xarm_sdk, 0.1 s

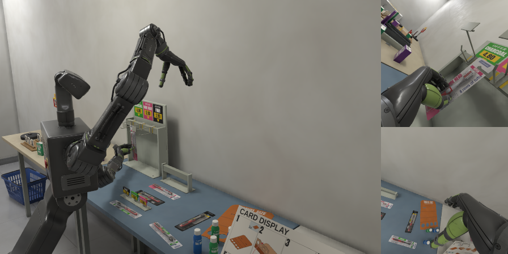R 440 -118 651, 0 0 -100, 100 0 0, 96, tips 15 -12 123, 21 106 124, 4 106 125, -13 107 122, -28 104 102. L 485 671 149, 96 28 6, 29 -95 -14, 17, tips 16 -30 125, 21 -63 126, 4 -61 125, -12 -58 122, -27 -58 109. Base. Camera -167 -1473 863, 43 86 -26, 89 -45 -1
right.set_servo_cartesian([440.1, -117.8, 651.2, -179.8, 0.0, 89.9])
right.set_gripper_position(850)
right.move_thumb(14.9, -12.0, 123.1)
right.move_index(21.1, 105.6, 124.2)
right.move_middle(3.9, 106.3, 125.3)
right.move_ring(-12.6, 106.7, 121.6)
right.move_little(-28.2, 104.3, 102.2)
left.set_servo_cartesian([485.5, 671.1, 149.1, -65.1, -81.3, -98.3])
left.set_gripper_position(149)
left.move_thumb(15.5, -29.9, 124.9)
left.move_index(21.2, -62.6, 125.8)
left.move_middle(4.5, -61.0, 125.4)
left.move_ring(-12.3, -58.3, 122.2)
left.move_little(-27.4, -57.7, 109.2)
base.move(0.0, 0.0, 0.0)

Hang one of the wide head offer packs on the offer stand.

right.set_servo_cartesian([440.0, -117.7, 651.3, -179.8, -0.1, 89.9])
left.set_servo_cartesian([487.4, 669.0, 149.4, -65.2, -81.3, -98.2])
left.set_gripper_position(15)
left.move_thumb(14.5, -34.4, 123.8)
left.move_index(21.1, -59.8, 124.5)
left.move_middle(4.6, -59.8, 124.9)
left.move_ring(-12.9, -56.5, 121.3)
left.move_little(-27.4, -58.4, 109.3)
base.move(0.0, -0.2, 0.0)
